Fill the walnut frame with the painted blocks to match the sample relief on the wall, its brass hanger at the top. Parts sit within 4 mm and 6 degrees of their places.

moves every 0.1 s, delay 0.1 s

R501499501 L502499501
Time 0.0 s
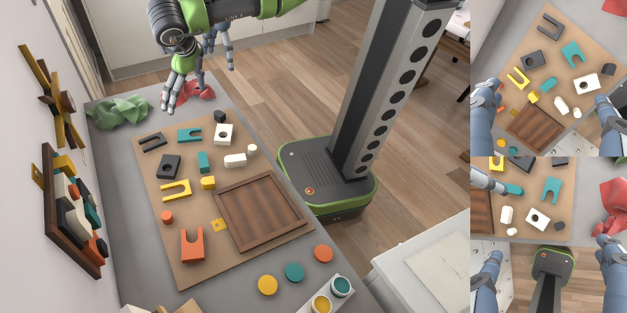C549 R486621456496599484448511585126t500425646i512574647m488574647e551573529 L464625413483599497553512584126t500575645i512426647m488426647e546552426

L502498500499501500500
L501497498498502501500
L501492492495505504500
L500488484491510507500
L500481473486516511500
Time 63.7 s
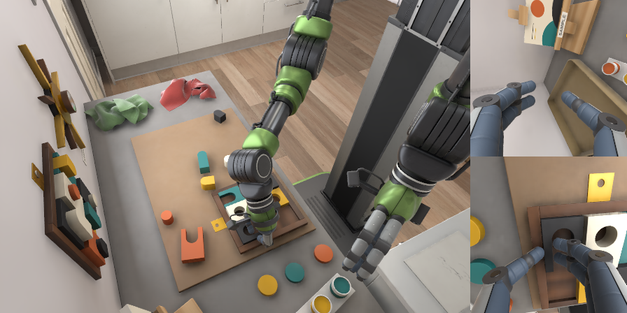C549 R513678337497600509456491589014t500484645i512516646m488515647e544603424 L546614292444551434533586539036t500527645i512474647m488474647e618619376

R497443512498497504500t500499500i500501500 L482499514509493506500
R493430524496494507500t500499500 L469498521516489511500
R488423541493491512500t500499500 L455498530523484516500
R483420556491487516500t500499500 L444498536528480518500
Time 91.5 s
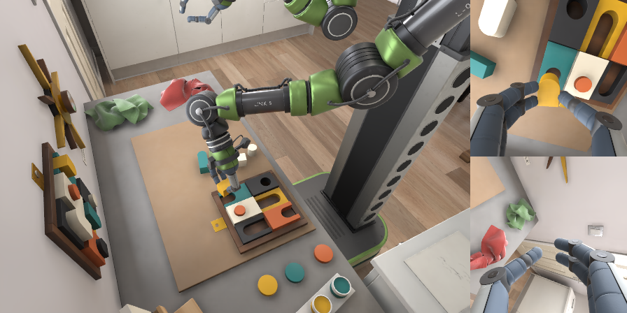C549 R464594473413550501450413501017t500483645i512516646m488517647e575599472 L491666367499600502551502414026t500522645i512478646m488479647e566586375

L504519498500512500500
L502514499
hold
hold
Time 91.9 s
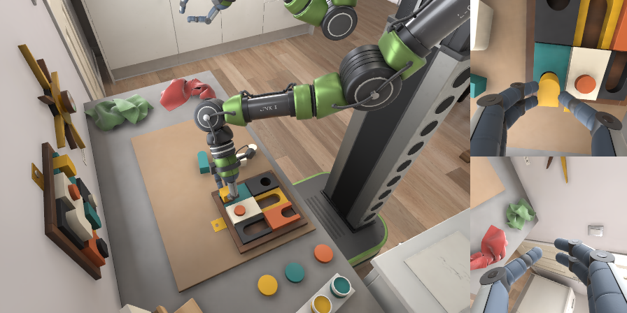C549 R464595473413550501450413501017t500483645i512516646m488517647e575599472 L492672367499600502542502409026t500522645i512478646m488479647e566586375

L501500500500500501500
L502500500
hold
hold
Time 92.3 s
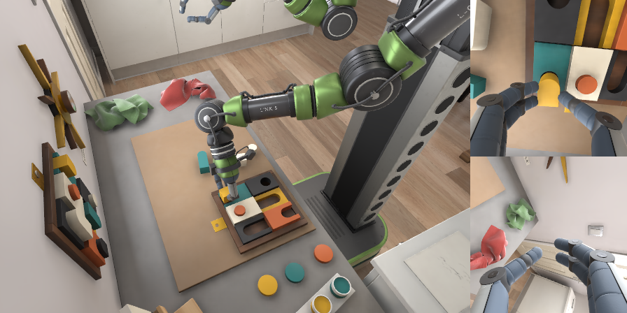C549 R464594473413550501450413501017t500483645i512516646m488517647e575599472 L492672367499600502542502409026t500522645i512478646m488479647e567586375

L500500499501502500500
L500501499502504500500
L500503499502504500500
L501505500
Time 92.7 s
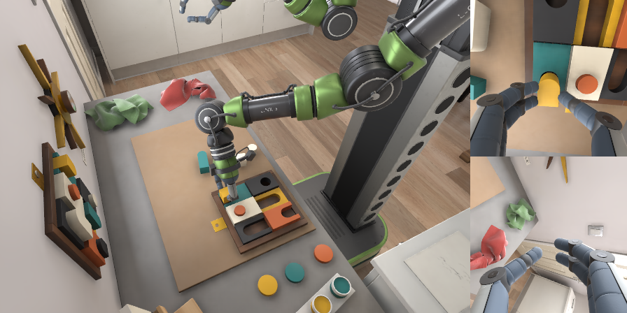C549 R464595473413550501450413501017t500483645i512516646m488517647e575599472 L492673367499600504539504408026t500522645i512478646m488479647e567587375

L502505500
L503505500
L502504500
L502504500
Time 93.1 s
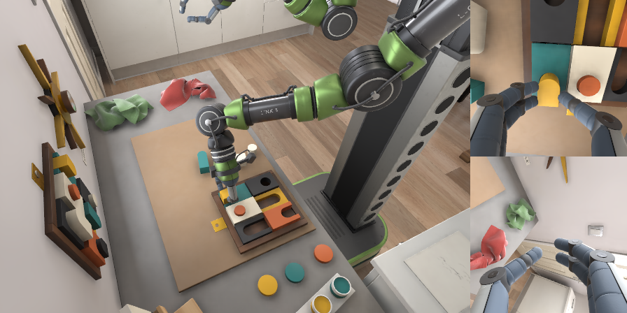C549 R464594473413550501450413501017t500483645i512516646m488517647e575599472 L492675367499600504538504408026t500522645i512478646m488479647e566586375

L501504500
L501505500
L501504500
L501503500
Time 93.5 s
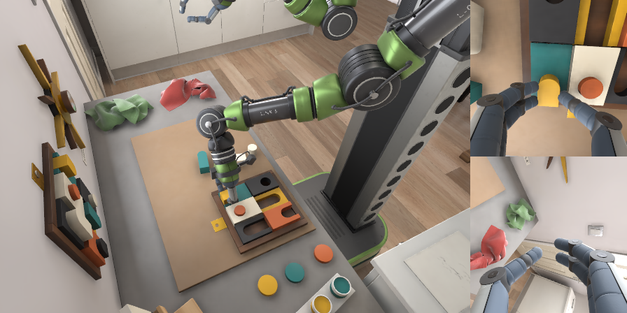C549 R464594473413550501450413501017t500483645i512516646m488517647e575599472 L492676367499600504538504408026t500522645i512478646m488479647e565586375

L501501500
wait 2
Lt500495499i500504499m500505499
L501498500t500500501i500501500m500501500
L501496500t500502500i500498500m500499500
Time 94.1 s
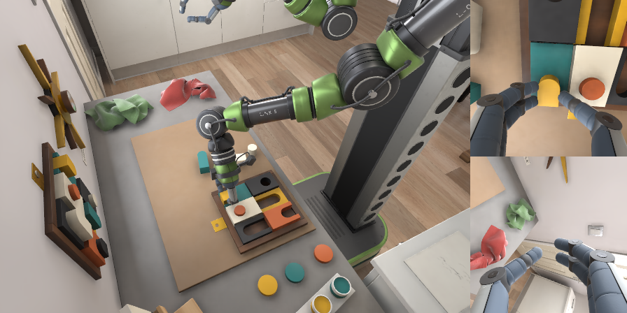C549 R464594473413550501450413501017t500483645i512516646m488517647e575599472 L492677367499600504538504408026t500522645i512478646m488479647e565586375

L501493500t500502500i500497500m500497500
L502486501500500501500t500503499i500496500m500496500
L503479503500501503500m500495500
L504477512500502509500t500503500
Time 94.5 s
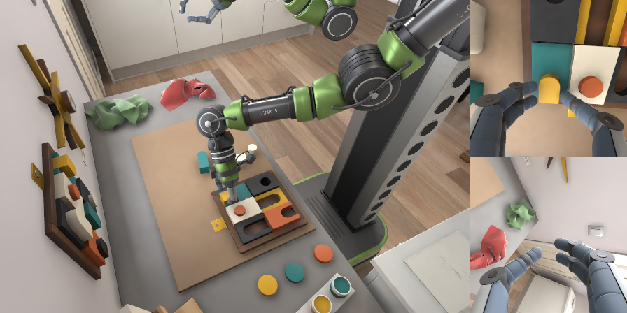C549 R464595473413550501450413501017t500483645i512516646m488517647e575599472 L492674367498600504538504408032t500525645i512475646m488476647e568587375

L507481523499504515500i500498500
L511488540500507520500
L514494554500509521500
L514499564501511511500t500501500
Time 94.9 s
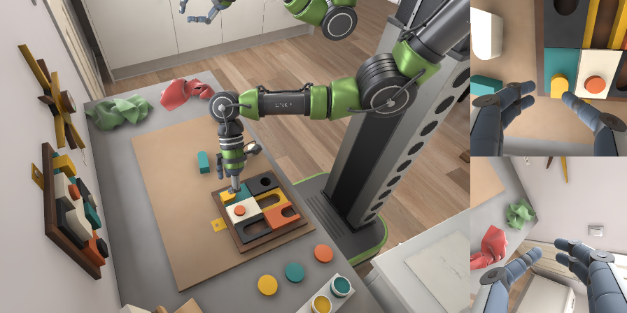C549 R464594473413550501450413501017t500483645i512516646m488517647e576599472 L493668376482598504532510406037t500527645i512473646m488473647e584594377

L512502567500512497500
L509508561498511485500
L506512550496509479500
L505511534496506482500
